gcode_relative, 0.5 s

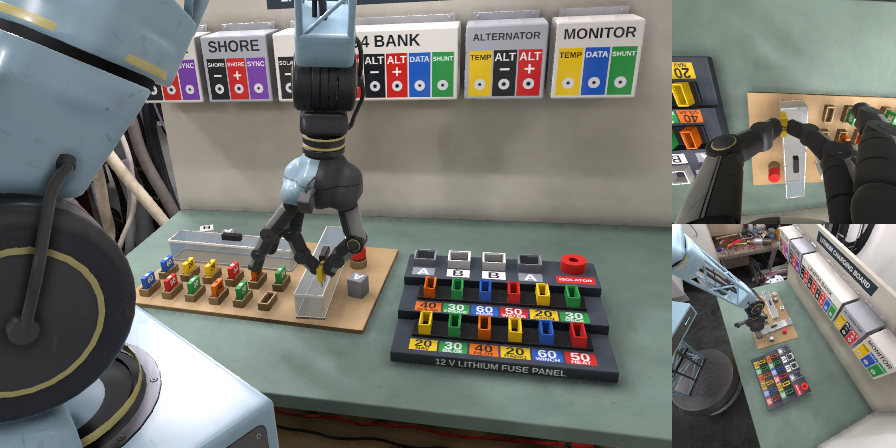R 516 201 110, -4 8 -100, -47 88 9, 1, tips 0 -14 174, 30 97 176, 0 11 177, -30 97 176. Camera -12 -388 527, 63 66 -41, 70 -71 -6

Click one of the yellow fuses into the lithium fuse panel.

G91 G1 X35.4 Y-103.5 Z0.1 A1.7 B0.8 C1.9 S0.0
